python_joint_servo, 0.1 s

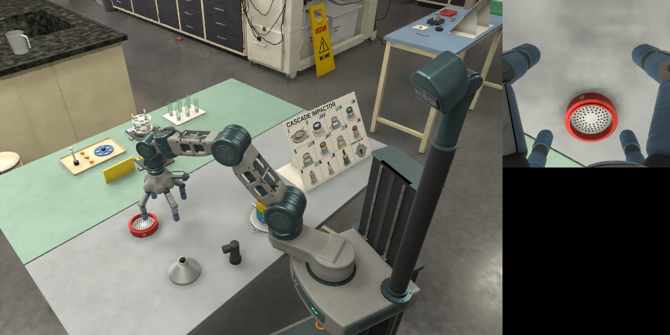R joints 56 -11 32 77 0 72 -60, 471 -451 105, -1 1 -100, 96 26 -1, 138, tips 0 -78 157, 78 0 157, 0 78 158, -78 0 157. Torso joints 594. Base. Camera 605 634 1063, -32 -73 -61, -91 42 -2
arm.servo_j([0.976, -0.199, 0.555, 1.344, -0.002, 1.263, -1.043])
arm.gripper.move(0.138)
arm.move_thumb(0.000, -0.078, 0.157)
arm.move_index(0.078, 0.000, 0.157)
arm.move_middle(0.000, 0.078, 0.158)
arm.move_ring(-0.078, 0.000, 0.157)
torso.move(0.594)
base.move(0.000, 0.000, 0.000)

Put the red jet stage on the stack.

arm.servo_j([0.915, -0.156, 0.756, 1.062, -0.002, 1.331, -1.022])
arm.move_thumb(0.000, -0.078, 0.158)
arm.move_index(0.078, 0.000, 0.158)
arm.move_ring(-0.078, 0.000, 0.158)
